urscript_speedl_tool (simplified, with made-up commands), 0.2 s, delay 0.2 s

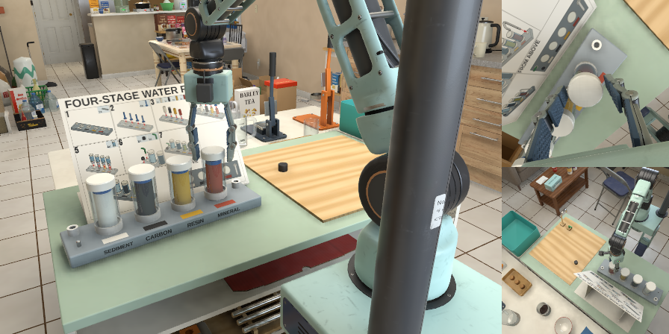R -96 335 878, -1 100 0, 99 1 -13, 68. Base. Camera 483, -1 39 92, 100 2 0

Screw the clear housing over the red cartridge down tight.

speedl(in_tool([0.000, 0.000, 0.000, 0.00, 0.00, 0.00]), a=5)
rq_move(168)
set_base([0.000, 0.000, 0.00])
